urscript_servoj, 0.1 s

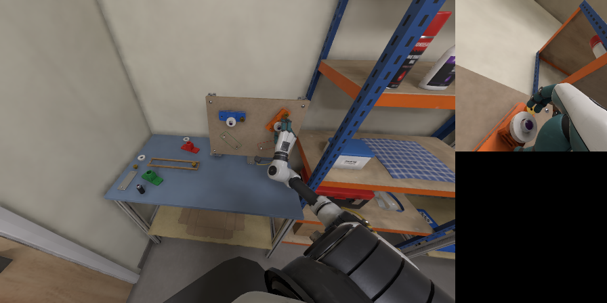R joints -2 45 74 -100 -60 157, 478 -576 1135, 81 -59 0, -15 -21 97, 63, tips 15 7 124, 24 86 125, 6 85 125, -10 40 65, -22 40 57. Torso joints 434. Base. Head -30 42. Camera 64 -48 1544, 64 -37 -67, -50 -87 0
servoj([-0.0430, 0.7892, 1.2916, -1.7454, -1.0410, 2.7480])
rq_move(87)
set_thumb([0.015, 0.007, 0.124])
set_index([0.024, 0.086, 0.125])
set_middle([0.006, 0.085, 0.125])
set_ring([-0.010, 0.040, 0.065])
set_little([-0.022, 0.040, 0.057])
set_torso([0.434])
set_base([0.000, 0.000, 0.0000])
set_head([-0.5212, 0.7322])

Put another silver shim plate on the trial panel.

servoj([-0.1018, 0.7994, 1.3589, -1.7084, -1.0750, 2.7122])
set_middle([0.006, 0.086, 0.125])
set_ring([-0.010, 0.040, 0.066])
set_little([-0.022, 0.040, 0.059])
set_base([0.000, 0.000, 0.0001])
